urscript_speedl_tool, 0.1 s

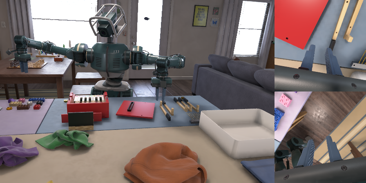R -776 331 1435, 0 100 0, -89 0 47, 28. L 149 391 1136, 0 100 -1, 99 0 14, 25. Base. Camera 507, 1 30 95, 100 -4 0

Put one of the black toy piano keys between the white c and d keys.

speedl(in_tool([0.000, 0.000, 0.000, 0.00, 0.00, 0.00]), a=5) # right
rq_move(189) # right
speedl(in_tool([-0.065, 0.145, 0.120, 0.00, 0.00, 0.00]), a=5) # left
rq_move(198) # left
set_base([0.000, 0.000, 0.00])
